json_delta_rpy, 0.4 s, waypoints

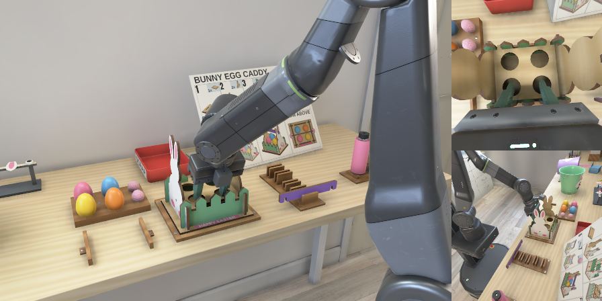R 508 137 845, 39 -1 -92, -1 -100 0, 52. Base. Camera -161 417 1269, 83 -39 -40, -43 -90 1

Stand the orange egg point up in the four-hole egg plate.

{"arm": {"position": {"x": -27.6, "y": 35.2, "z": 50.0}, "rotation": {"roll": 0.0, "pitch": -0.7, "yaw": -6.0}, "grip": 0.51}, "base": {"forward": 0.0, "left": -0.1, "turn_left": 0.0}}
